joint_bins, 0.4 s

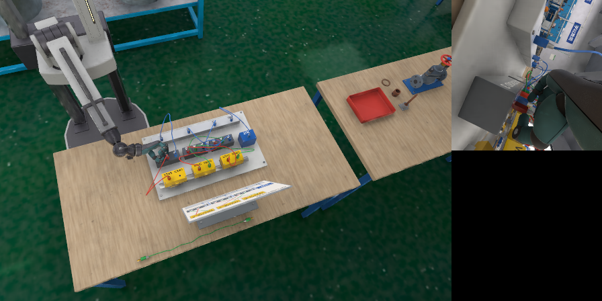R joints -14 66 111 -95 61 -7, 641 331 881, 72 61 -34, -64 77 1, 9, tips 18 28 104, 17 68 106, 6 36 86, -8 31 76, -18 32 69. Torso joints 705. Base. Camera 1285 266 2276, -37 23 -90, 36 93 9

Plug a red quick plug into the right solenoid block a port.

133 131 102 124 133 131 23 128 128 128 128 128 128 128 128 128 128 128 129 128 128 128 128 128 128 128
